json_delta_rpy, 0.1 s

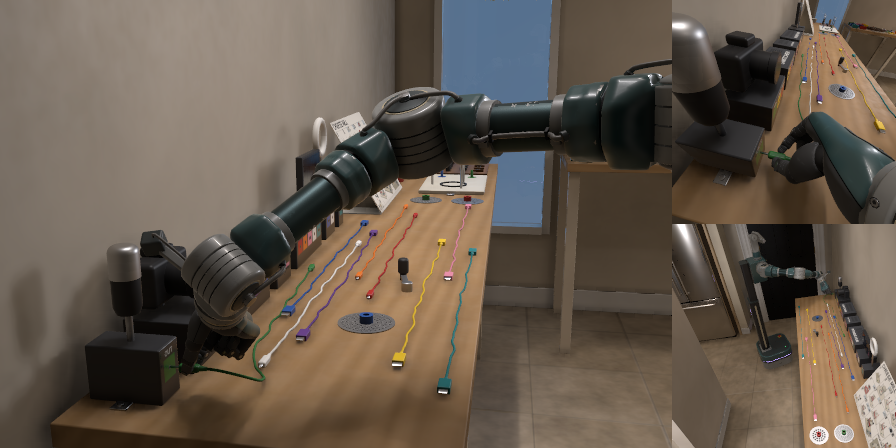R 623 -385 54, 44 -21 -87, -44 -90 0, 2, tips 18 34 124, 16 57 125, 6 45 62, -10 43 56, -22 42 51. Base. Camera 534 540 454, -11 -97 -23, -99 12 -2

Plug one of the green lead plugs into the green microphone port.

{"arm": {"position": {"x": 1.7, "y": -0.3, "z": 0.1}, "grip": 0.00, "thumb": {"thumb_x": -1.1, "thumb_y": -0.3, "thumb_z": 0.1}}}
